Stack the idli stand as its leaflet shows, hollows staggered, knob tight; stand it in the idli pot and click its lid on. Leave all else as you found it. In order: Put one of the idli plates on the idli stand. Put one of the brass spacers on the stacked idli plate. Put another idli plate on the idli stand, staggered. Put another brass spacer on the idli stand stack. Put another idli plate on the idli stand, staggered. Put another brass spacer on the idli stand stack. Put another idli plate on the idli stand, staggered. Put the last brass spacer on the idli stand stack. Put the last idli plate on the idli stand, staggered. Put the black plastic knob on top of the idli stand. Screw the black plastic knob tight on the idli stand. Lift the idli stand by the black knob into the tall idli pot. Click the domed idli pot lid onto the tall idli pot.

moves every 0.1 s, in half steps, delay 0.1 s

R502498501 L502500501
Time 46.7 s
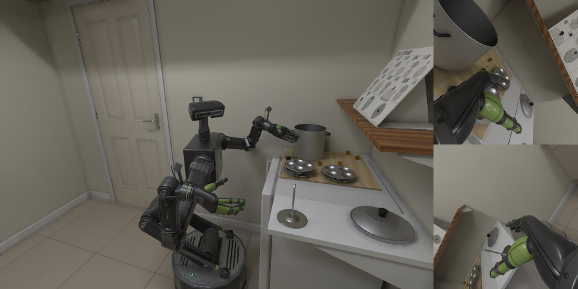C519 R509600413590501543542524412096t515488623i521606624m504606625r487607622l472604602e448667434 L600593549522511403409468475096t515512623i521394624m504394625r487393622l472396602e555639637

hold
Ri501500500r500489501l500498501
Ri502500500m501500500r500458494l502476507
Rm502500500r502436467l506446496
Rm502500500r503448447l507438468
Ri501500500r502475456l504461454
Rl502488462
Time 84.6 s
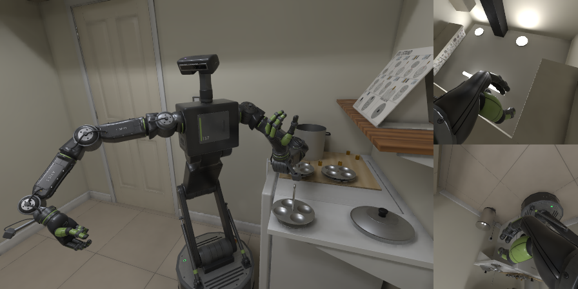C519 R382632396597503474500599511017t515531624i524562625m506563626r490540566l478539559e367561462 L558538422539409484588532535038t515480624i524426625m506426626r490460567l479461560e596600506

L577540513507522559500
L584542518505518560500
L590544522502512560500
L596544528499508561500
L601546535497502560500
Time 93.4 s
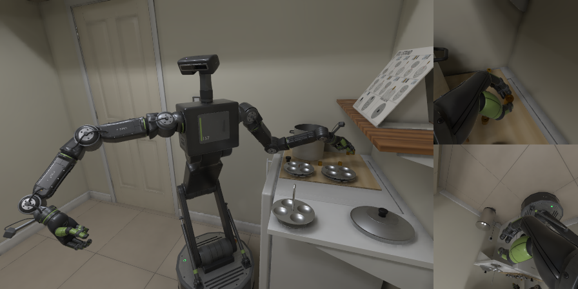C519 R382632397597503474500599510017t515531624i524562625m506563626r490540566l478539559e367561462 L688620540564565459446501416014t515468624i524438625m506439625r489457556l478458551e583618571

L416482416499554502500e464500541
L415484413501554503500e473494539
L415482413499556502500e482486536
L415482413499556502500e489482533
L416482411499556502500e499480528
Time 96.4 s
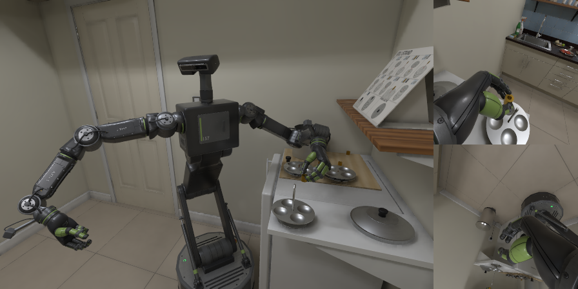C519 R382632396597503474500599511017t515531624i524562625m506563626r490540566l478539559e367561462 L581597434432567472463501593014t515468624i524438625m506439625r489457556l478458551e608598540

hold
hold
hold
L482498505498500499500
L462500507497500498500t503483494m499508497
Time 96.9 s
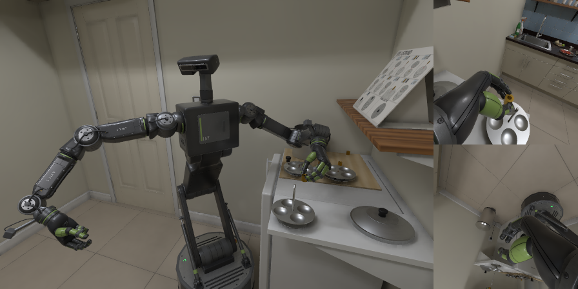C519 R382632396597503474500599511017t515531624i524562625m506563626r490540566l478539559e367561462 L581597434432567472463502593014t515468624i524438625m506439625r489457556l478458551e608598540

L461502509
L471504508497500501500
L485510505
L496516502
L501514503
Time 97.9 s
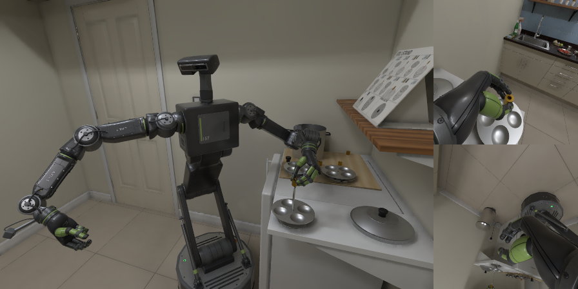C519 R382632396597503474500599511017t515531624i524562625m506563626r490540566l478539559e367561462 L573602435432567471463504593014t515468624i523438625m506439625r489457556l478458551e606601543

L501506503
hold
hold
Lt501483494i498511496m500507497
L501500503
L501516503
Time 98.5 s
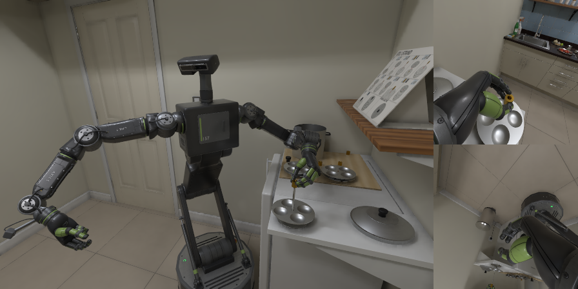C519 R382632396597503474500599511017t515531624i524562625m506563626r490540566l478539559e367561462 L573604435432567471463504593014t515468624i523438625m506439625r489457556l478458551e605602543

L501534503
L501548503
L501556503t503482494
L501562503500502500500
L501562503
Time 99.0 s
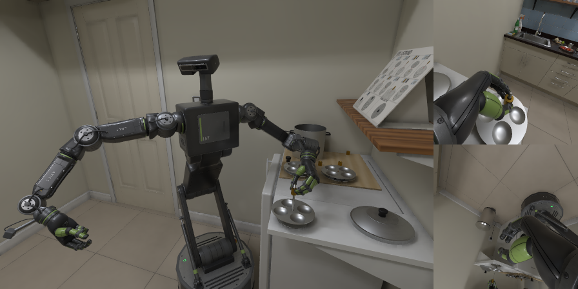C519 R382632396597503474500599511017t515531624i524562625m506563626r490540566l478539559e367561462 L573614435432567471463504593014t514468624i523438625m506439625r489457556l478458551e603605545

L501558503
L500554504
L500542504
L499528502
L501510503
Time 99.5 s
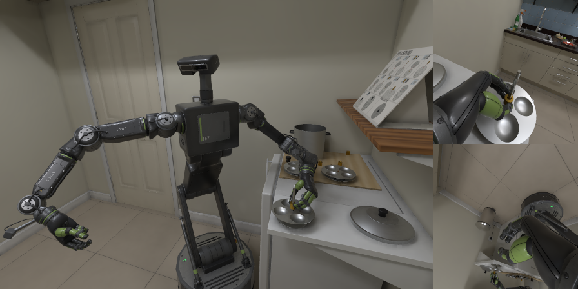C519 R382632396597503474500599511017t515531624i524562625m506563626r490540566l478539559e367561462 L573629435432567471464504593014t514468624i523438625m506439625r489457556l478458551e599610548

hold
L501498503
hold
R504496500 Lt502486496i499509497m500506498
R525488490501496506500 Lt501495499i500503499m500502499
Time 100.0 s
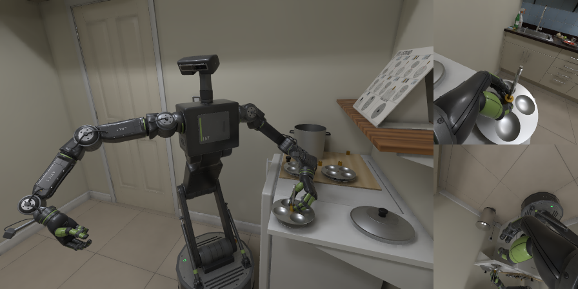C519 R382632396597503474500599511017t515531624i524562625m506563626r490540566l478539559e367561462 L573631435432567471464504593014t514468624i523438625m506439625r489457556l478458551e599611548

R551476476501494513500 Lt500501500i500499500m500499500
R578466462503490521500 Lt500503500i500497500m500497500
R597458452503488525500 Lt500505500i500495500m500495500
R605452446502488527500 Lt501511500i500489500m500488500r500502504l500501504
R604452445503488528500 L505496503t501509500i500491500r500501503l500501503
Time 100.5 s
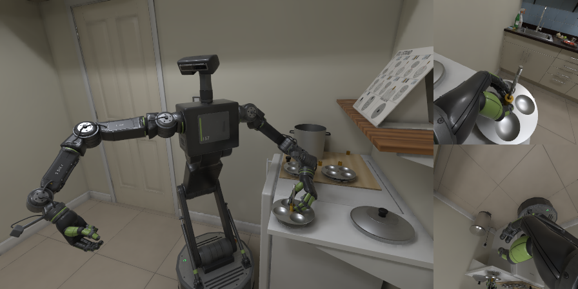C519 R401625387597519482483598512017t515531624i524562625m506563626r490540566l478539559e366558463 L573631435432567471464504593023t514472624i523434625m506435625r489457556l478458551e599610548

R600456447503488528500 L527484510i500495500m500494500r500502507l501502506
R589462453503490525500 L548470518r500501504l501501503
R570470464502492520500 L548450518r500500504l500500503
R547478478501494513500 L535430515r500500502l500500502
R523488491 L516402508r500500502l501501502
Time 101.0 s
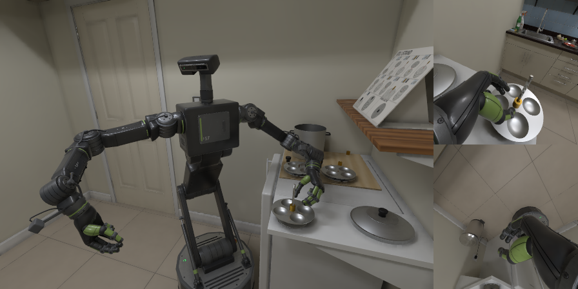C519 R423616375592539491462592511017t515531624i524562625m506563626r490540566l478539559e372564453 L581625438432567471464504593038t515480624i523426625m506427625r490459563l478460557e602606550

R506496499 L503384502500502500500r500500502l501501502
L498374499r500500502
L497372498500502500500r500501501
L497370498r500501501
L498372499500502500500
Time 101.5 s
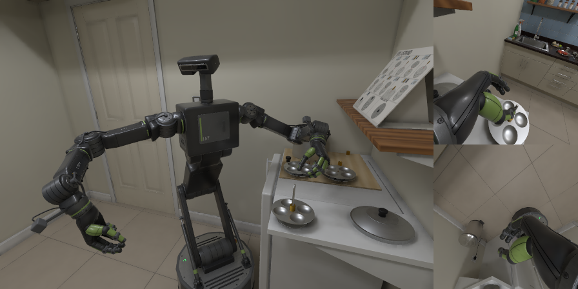C519 R425615374591541492460591511017t515531624i524562625m506563626r490540566l478539559e374565450 L582591438432568472465504594038t515480624i523427625m506427625r490459566l479461559e609595545

L490374496
L477380492499506502500
L449402479500524500500
L423430468500544500500
L401462458500558500500
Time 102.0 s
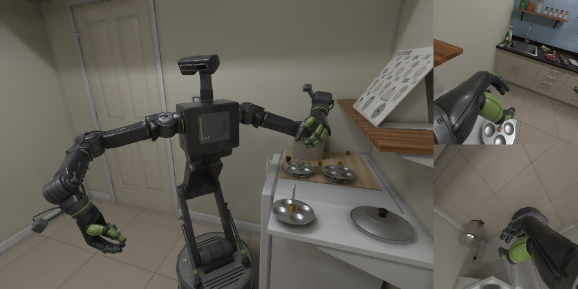C519 R426615374591541492460591511017t515531624i524562625m506563626r490540566l478539559e374565450 L573561435429568481478504597038t515480624i523427625m506427625r490460566l479461559e613584526

L386484456499562502500
L380496454499562502500
L379500456500562500500
L388502460500558500500
L396504462500556500500
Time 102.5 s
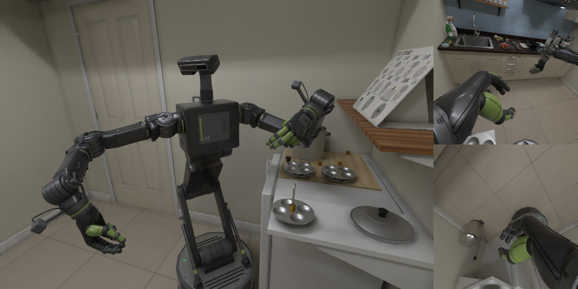C519 R425615374591541492460591511017t515531624i524562625m506563626r490540566l478539559e374565450 L542558424430567524536503593039t515480624i523427625m506427625r490460566l479461559e598579493

L398514463500552500500e413462416
L397524465500548500500e414458431
L416524472499538502500e421464445
L441518481499528502500
L471510493500514500500
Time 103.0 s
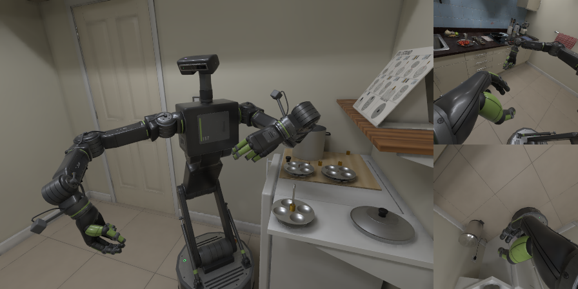C519 R425615373591541492460591511017t515531624i524562625m506563626r490540566l478539559e374564451 L518562415446567551571503571039t515480624i523427625m506427625r490460566l479461559e575569472

hold
hold
hold
hold
L499498502 B500501505
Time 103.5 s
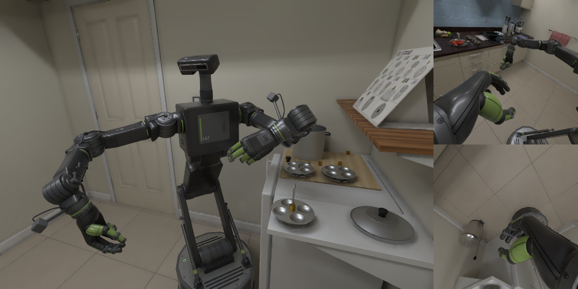C519 R426615374591541492460591511017t515531624i524562625m506563626r490540566l478539559e374564451 L514564414449567554575503566039t515480624i523427625m506427625r490460566l479461559e571568469

B499503513
B498506522
B497509531
B496511539
B495513547
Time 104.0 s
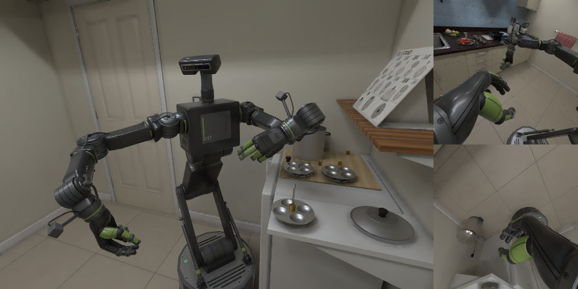C519 R440615372591541499459591508017t515531624i524562625m506563626r490540566l478539559e380564446 L525564419445567550570503572039t515480624i523427625m506427625r490460566l479461559e576568476

B495515555
B494516562
B493517567
B492519571
B492520575
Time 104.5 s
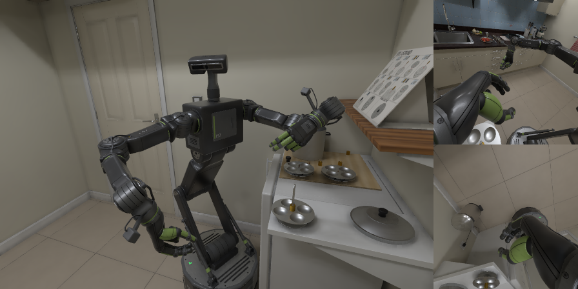C519 R482615372589541520459591499017t515531624i524562625m506563626r490540566l478539559e406564432 L555564437435567536551503586039t515480624i523427625m506427625r490460566l479461559e591568504

B492521579
B491521581
B491522581
B492522581
B492521579
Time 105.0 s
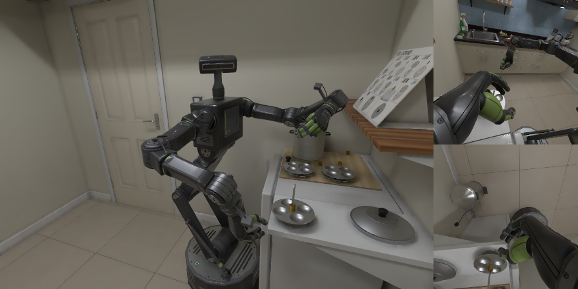C519 R536615389579541546461591486017t515531624i524562625m506563626r490540566l478539559e446564423 L586564472427567515523503597039t515480624i523427625m506427625r490460566l479461559e601568546

B491520577
B492519574
B493518570
B494517564
B494516557
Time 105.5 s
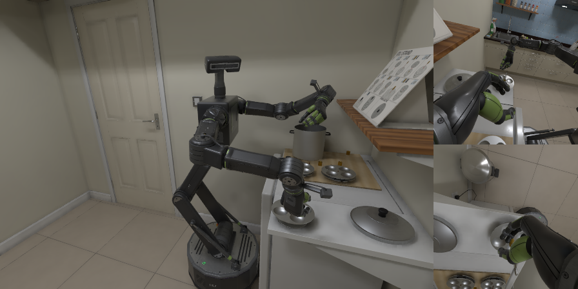C519 R577615414565541564466591477017t515531624i524562625m506563626r490540566l478539559e485564425 L603564508426567496498503600039t515480624i523427625m506427625r490460566l479461559e598568587

B495514551
B496512544
B497509535
B497507526
B498505518
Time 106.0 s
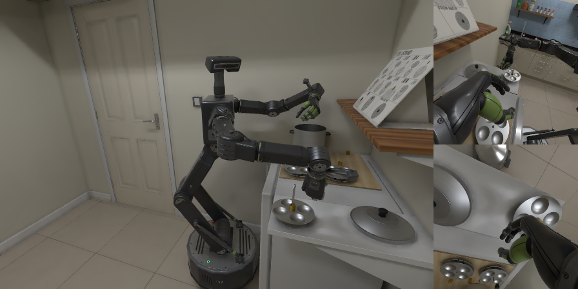C519 R602615440551541575471591471017t515531624i524562625m506563626r490540566l478539559e509564432 L610564537428567482479503598039t515480624i523427625m506427625r490460566l479461559e591568612

B499502509
hold
hold
hold
hold
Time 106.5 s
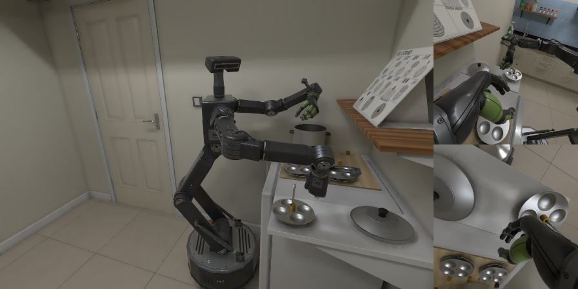C519 R605615443550541577471591470017t515531624i524562625m506563626r490540566l478539559e513564434 L611564540428567481476503597039t515480624i523427625m506427625r490460566l479461559e589567616

hold
hold
hold
hold
R498502525494498501500
R497506553488494504500
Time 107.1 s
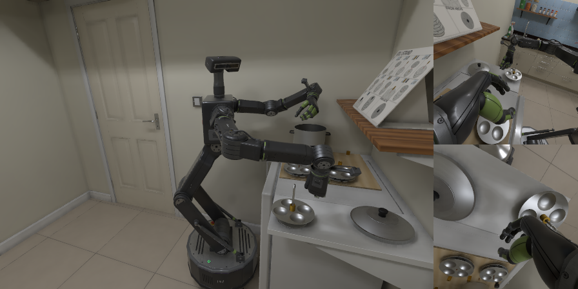C519 R605615443550541577471591470017t515531624i524562625m506563626r490540566l478539559e513564434 L611564541428567480477503597039t515480624i523427625m506427625r490460566l479461559e589568616

R497510579481490507500
R501512595477488509500
R502516608475488510500
R500518612472488511500
R499518613472488511500
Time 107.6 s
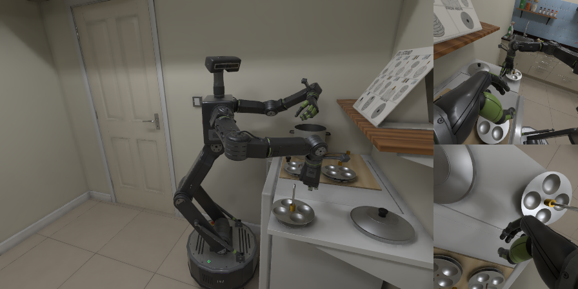C519 R605619465540557572469582452017t515531624i524562625m506563626r490540566l478539559e516566435 L611564541428567480477503597039t515480624i523427625m506427625r490460566l479461559e589568616

R501516614475486510500
R501518614475486510500e587528534
R502518613475488510500e595524544
R501514603476488508500
R499512587479490508500
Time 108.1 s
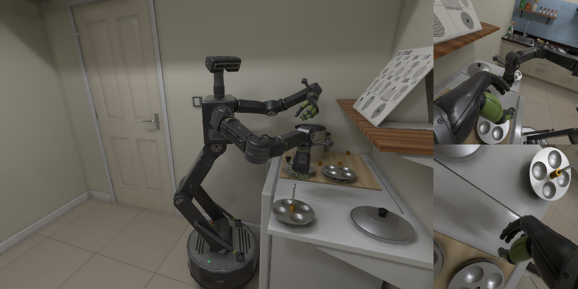C519 R605625495526577559469564430017t515531624i524562625m506563626r490540566l478539559e537573442 L611564541428567481477503597039t515480624i523427625m506427625r490460566l479461559e589567616

R498508563484494506500
R498506544491496504500
R498502522496496502500
hold
R497498501500500500500
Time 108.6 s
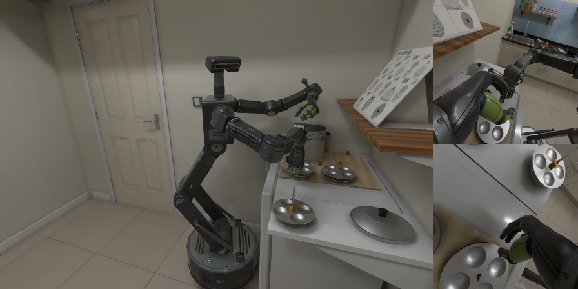C519 R605628510519585550470553420017t515531624i524562625m506563626r490540566l478539559e551577452 L611564541428567481477503597039t515480624i523427625m506427625r490460566l479461559e589568616

hold
R500500504
R503518514497500501500
R507536523494498501500
R507532526496498502500
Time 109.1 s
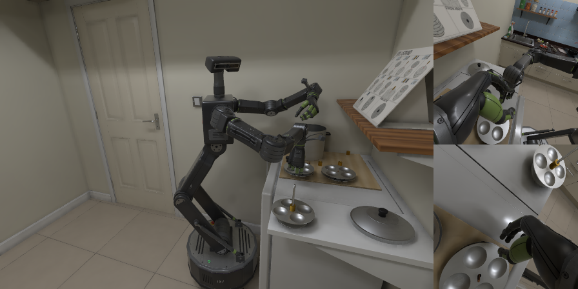C519 R605630511518585549470552420017t515531624i524562625m506563626r490540566l478539559e552577453 L611564540428567481477503597039t515480624i523427625m506427625r490460566l479461559e589567616

R507518523
R504506519
R503500514
R501498510
R500498507
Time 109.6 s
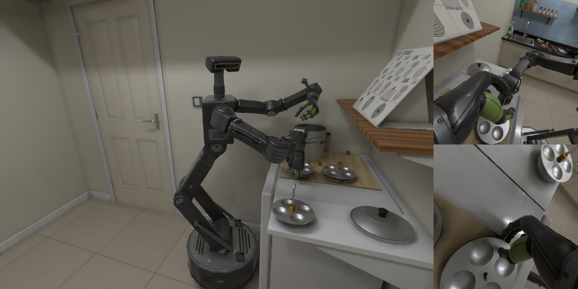C519 R608635516517586548470551419017t515531624i524562625m506563626r490540566l478539559e556580458 L611564541428567481477503597039t515480624i523427625m506427625r490460566l479461559e589568616

R500496507504500498500
R500494507510500495500
R498496503519500493500
R497496501525500490500
R497494501530500490500i499498499m500499499
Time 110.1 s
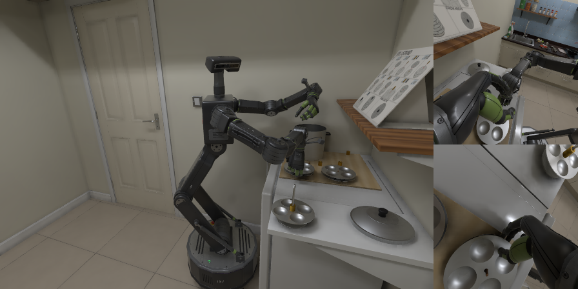C519 R608635517520582554472557423018t515531624i524564626m506563626r490540566l478539559e554581456 L611564540428567481477503597039t515480624i523427625m506427625r490460566l479461559e589568616

R498492503531500489500
R498492506531500489500
R499492509528500489500i498493499
R499494509519500493500i498491498
Ri500499500
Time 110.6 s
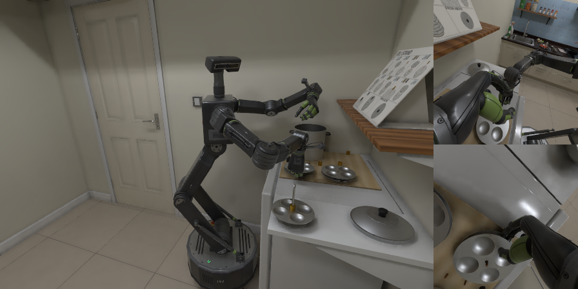C519 R608633518526562574479578442017t515531624i523563625m506563625r490540566l478539559e543582448 L611564540428567481477503597039t515480624i523427625m506427625r490460566l479461559e589568616

hold
hold
hold
hold
hold
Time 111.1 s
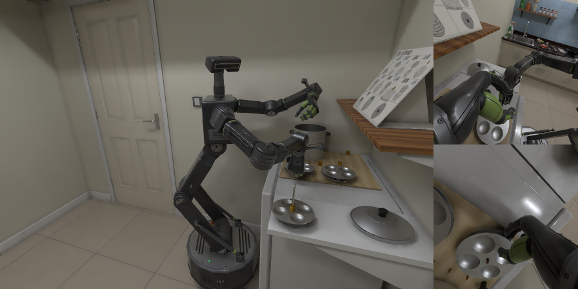C519 R608633518527560576480580444017t515531624i523562625m506563625r490540566l478539559e542582447 L611564541428567480476503597039t515480624i523427625m506427625r490460566l479461559e589568616

R497498501
Rm500500501
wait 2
R500498504504500498500t500505500i500495500m500494500
R501496506507500497500
R499500502t500505500i500495500m500493499
R497504498t500505500i500494500m500493499
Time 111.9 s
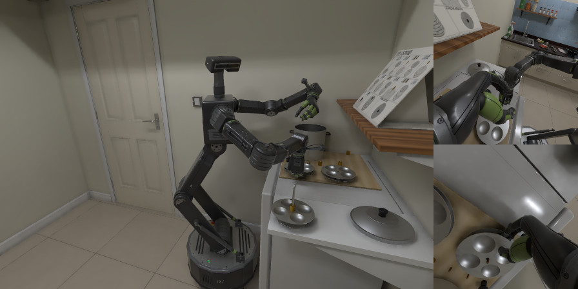C519 R608633518528558577480582446013t515533625i524561626m506561626r490540566l478539559e541582446 L611564541428567481477503597039t515480624i523427625m506427625r490460566l479461559e589568616

R497504498t500505500i500495500m500499499
R496502500t500505500i500494500
R497498501501500498500t500501499i500498499m500498499
R497496501504500498500t501512495i498493497m499492497r500500498l501500499
R496492502513500494500t503523489i497488494m499487494r500500497l501500497
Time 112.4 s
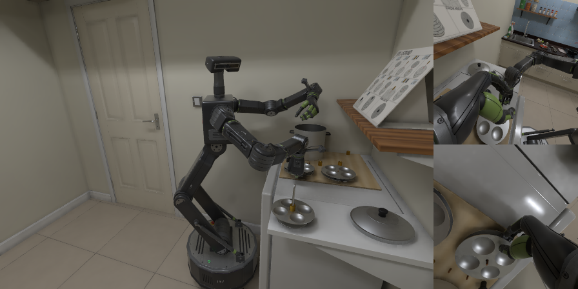C519 R608634517528557578481582447002t515538625i524555626m506556625r490540566l478539559e540582446 L611564541428567480477503597039t515480624i523427625m506427625r490460566l479461559e589568616

R498488503521500492500t504530485i496486493m499485492
R497484501527500491500m499486493r500500497l501500497
R497482501530500490500t504527487r500500497l501500498
R497480501531500489500l501501498
R499478502531500489500i499486494r500500497l500500498
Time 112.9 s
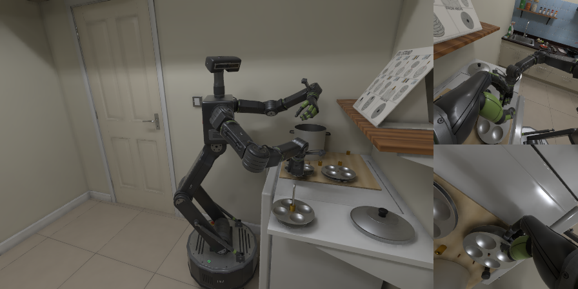C519 R608630518531538587487593464000t514541623i521553625m502551624r490540562l479539556e532582442 L611564541428567480477503597039t515480624i523427625m506427625r490460566l479461559e589568616

R499476502528500489500t505528486m503489494l500500498
R497474501525500490500
R496474502523500491500t504528486m503491495r500501497l500501498
R498478503519500493500
R499486502512500496500
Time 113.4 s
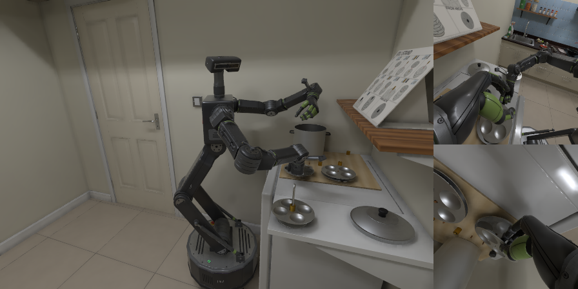C519 R608624518533512594496599489000t515540624i521553625m502549623r490540559l479540553e525582440 L611564541428567480477503597039t515480624i523427625m506427625r490460566l479461559e589568616

Rt502529486r500501499l500501499
hold
hold
Rr500501499
R498496503
hold
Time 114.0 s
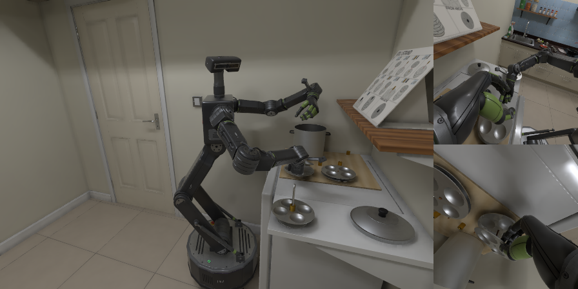C519 R608622517534506594498600494000t515540624i521553625m503550623r490541557l478541551e524582439 L611564541428567480477503597039t515480624i523427625m506427625r490460566l479461559e589568616

Rt501529486r499501499l500501500
R498498503
hold
hold
R487488501496506495500t500528486
R474478496490514489500t500527487i500487494m502492496
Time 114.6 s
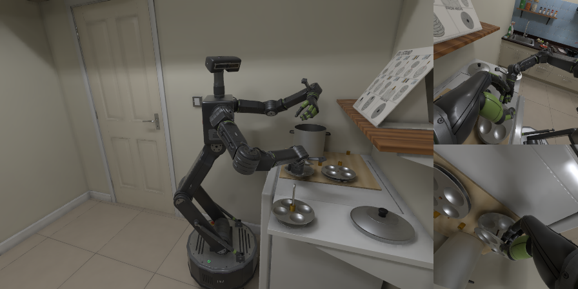C519 R608622518533507594498600494000t514540624i521553625m503550623r489543556l478542551e524582439 L611564541428567481477503597039t515480624i523427625m506427625r490460566l479461559e589568616

R459472483488522481500
R448468467487526475500t499526488i499488495m502492496
R440470445491530477500t499525488i497491496
R442472428494532480500m500492496
R447474416499530483500t499526487
